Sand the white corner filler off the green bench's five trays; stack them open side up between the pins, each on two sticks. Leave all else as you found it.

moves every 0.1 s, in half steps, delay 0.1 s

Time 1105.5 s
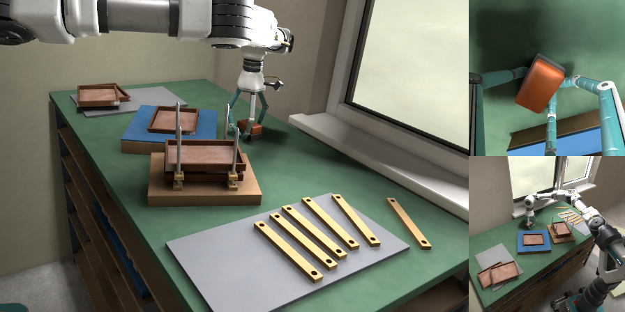C525 R519614534500600500425500434040t500460699i509517695m489517695e496519449

Ri483481491m519482490
hold
Ri488479492m511480493
R498486498
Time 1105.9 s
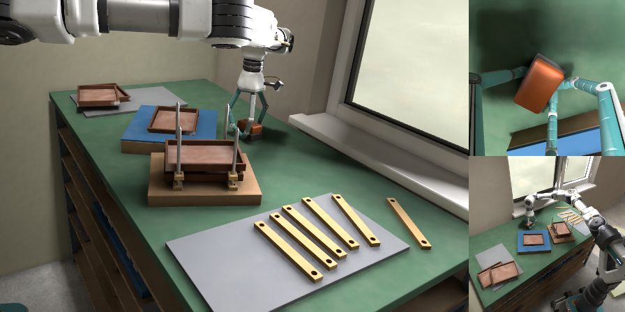C525 R519614534500600500425500434037t500460698i505517694m494517694e496519449

R498468498
R498440498500498500500i490478493m509479494
R498410496500494500500
R496402496502484500500i490477493m508478494
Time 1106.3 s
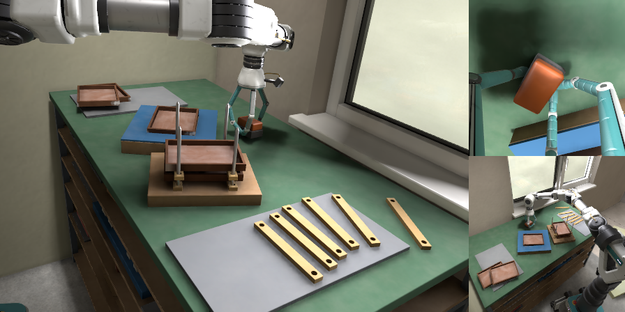C525 R519610534500600500425500434037t500460698i505516694m494516694e496518448

R494418497502470500500
R494440497504460500500i491476493m508477494
R494458499504454500500
R492468501504452500500
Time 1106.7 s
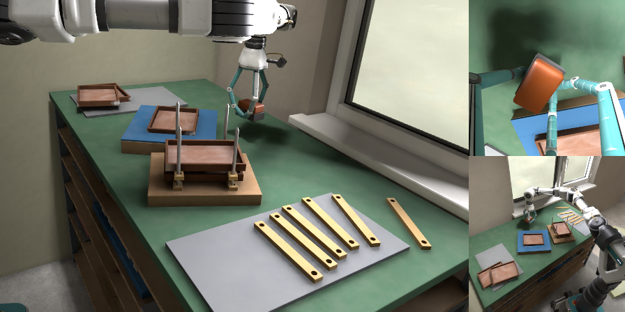C525 R518597534500600501434501425037t500460698i505516694m494516694e497516445

R488476501504452502500i492475493m507476494
R482482504504452502500
R478488504504452502500
R474492506502452502500
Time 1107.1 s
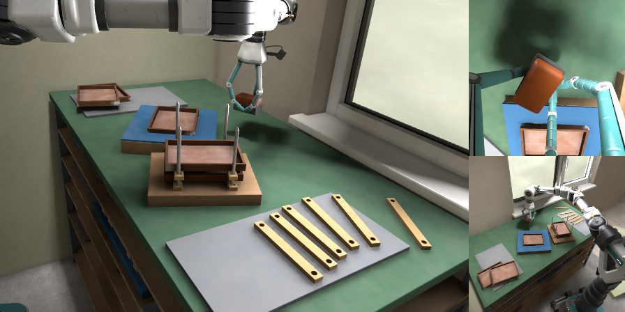C525 R517593535499600504457503410037t500459698i505516694m494516694e497515444

R472496506502452502500
R471498509502452504500t500536491i493475493m506476494
R473496508504452504500
R472496506504454504500
